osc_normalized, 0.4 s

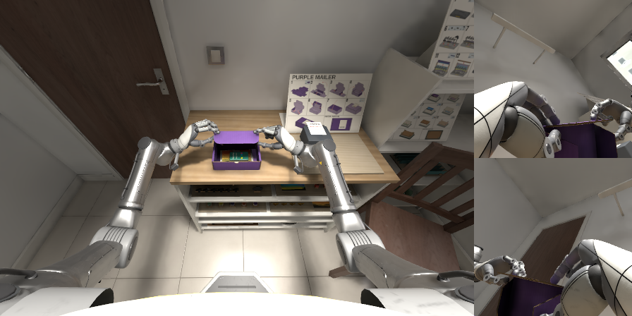R 655 -89 977, 36 87 -34, 15 31 94, 31, tips 13 18 134, 16 82 135, 7 47 73, -11 45 65. L 661 94 979, 30 -89 -34, -25 27 -93, 11, tips 19 -50 126, 25 -77 134, 6 -79 134, -11 -82 131. Base. Head 0 50. Camera 130 -1 1472, 64 0 -77, 0 -100 0

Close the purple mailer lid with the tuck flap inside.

[0.000, 0.000, 0.000, 0.000, 0.000, 0.000, 0.49, -0.001, -0.007, 0.001, -0.002, -0.006, 0.000, -0.002, -0.001, 0.017, 0.000, -0.005, 0.011, 0.000, 0.000, 0.000, 0.000, 0.000, 0.000, 0.52, -0.022, 0.123, 0.035, 0.004, -0.061, 0.016, 0.005, -0.020, 0.007, 0.001, 0.045, 0.000, 0.000, 0.000, 0.000, 0.000, 0.000]
